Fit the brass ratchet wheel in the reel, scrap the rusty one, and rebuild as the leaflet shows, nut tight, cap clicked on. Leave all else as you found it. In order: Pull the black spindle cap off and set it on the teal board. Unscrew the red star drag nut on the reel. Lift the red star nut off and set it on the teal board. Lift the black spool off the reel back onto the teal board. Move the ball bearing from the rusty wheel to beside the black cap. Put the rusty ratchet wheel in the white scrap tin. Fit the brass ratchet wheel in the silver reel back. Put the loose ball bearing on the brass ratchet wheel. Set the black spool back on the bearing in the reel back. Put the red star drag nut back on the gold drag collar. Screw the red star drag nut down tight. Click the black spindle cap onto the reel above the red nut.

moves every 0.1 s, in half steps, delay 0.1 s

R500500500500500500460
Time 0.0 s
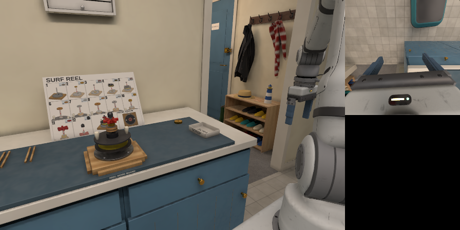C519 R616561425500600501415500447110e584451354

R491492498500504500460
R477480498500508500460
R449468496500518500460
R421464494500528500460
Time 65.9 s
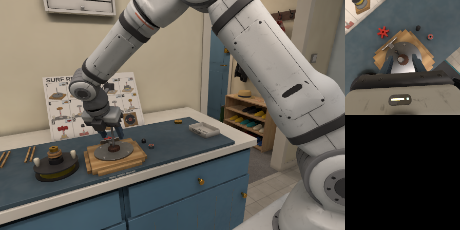C519 R446571409507587549599500485052e514468349

R500540500
R502522499
R500506500
hold
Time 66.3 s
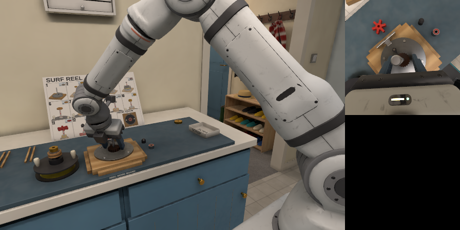C519 R446579409507587549599501485052e510471351

R500500500500498500460
R502500499500500500460
R502498499500500500460
R500498500500500500460
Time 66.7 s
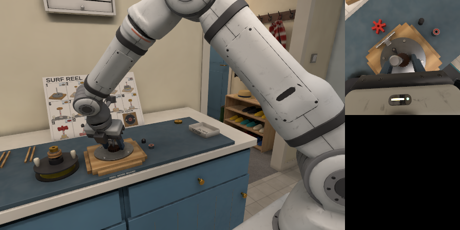C519 R446579409507587549599501485044e510471351

R500500500500500500460
hold
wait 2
R500480500
R500458500
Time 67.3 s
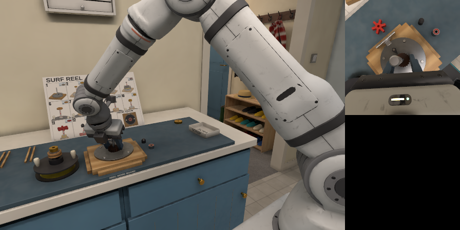C519 R446579409507587549599501485040e510471351

R500428500
R500408500
R500390500
R500386500
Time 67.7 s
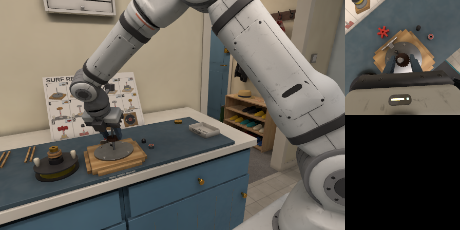C519 R446567409507587549599501485040e515467349

R500392500
R502406501
R517430510502502499500
R535452521500506500500
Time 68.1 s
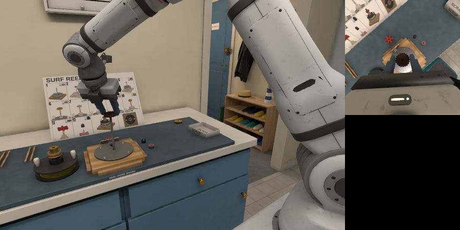C519 R447543409507587549599501485040e524460345

R562480536500510500500
R583498549500514500500
R597514555500516500500
R598520557500518500500
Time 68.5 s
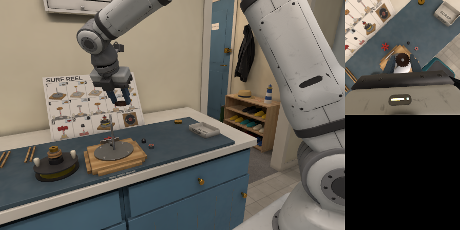C519 R460540417510587549597501477040e532457347

R597526555499518498500
R597530555501516498500
R597532553502516499500
R597534553500516500500
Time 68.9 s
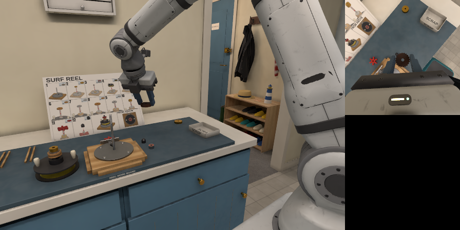C519 R477545427516587547595500467040e537455350

R595536554500516500500
R593540554500516500500
R592540552500516500500
R592540552500516500500
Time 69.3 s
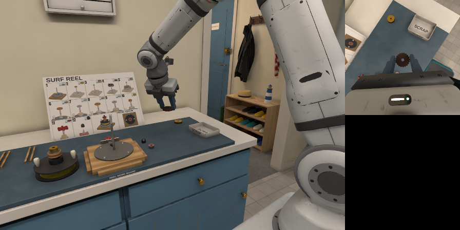C519 R499553440521587545590501456040e542456356

R592544551499516498500
R590546551501514498500
R590550551502514499500
R587552550500514500500
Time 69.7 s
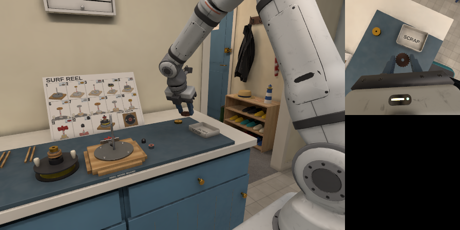C519 R515561449526587542585500447040e544457362

R582554545500514500500
R570554540500512500500
R550546527500508500500
R530534516500506500500
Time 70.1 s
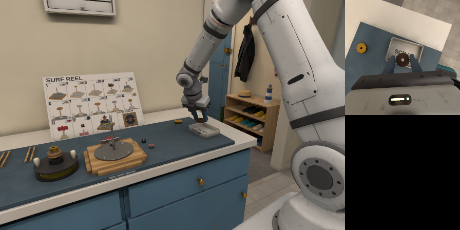C519 R533574460530587539579500439040e547463374

R510518505
R502506501
hold
hold
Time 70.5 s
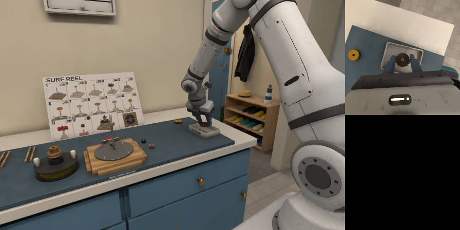C519 R536577461530587539578501437040e547464376

R498510501
R497522503
R497534503
R497534503
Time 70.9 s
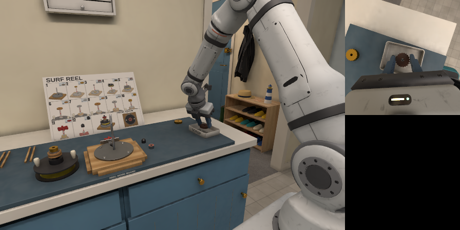C519 R535581462531587539578500437040e546466378

R498526501
R500514500
hold
hold
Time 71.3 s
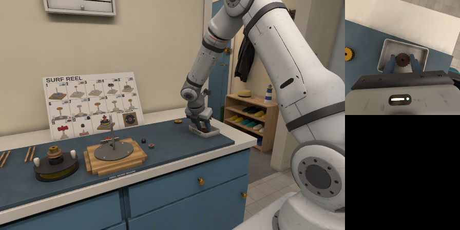C519 R535585462530587539578501437040e545467380

hold
R500502500500500500510
R500502500500500500507
hold
hold
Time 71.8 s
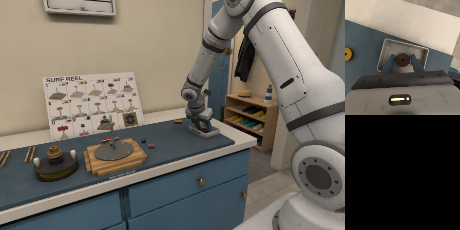C519 R535585462530587539578501437050e545468381

R500496500
R500480500
R495462506500498500500
R480448525500492500500
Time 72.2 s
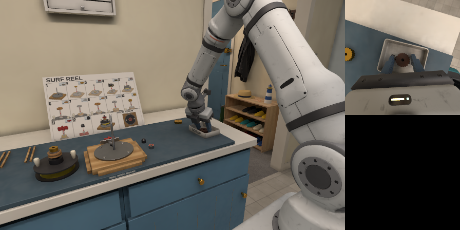C519 R535583462530587539578501438047e546466379

R461446545500484500506
R442458567500478500500
R432474580500474500500
R425492586502470499500
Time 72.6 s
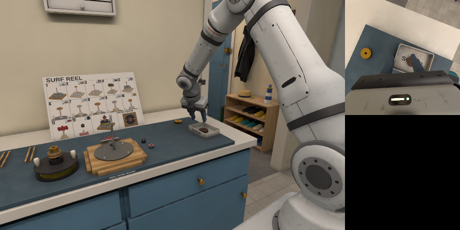C519 R528574470526587542584501445047e545467379

R423506587502470499500
R428522581500472500500
R438534572500476500500
R458538550501484502500
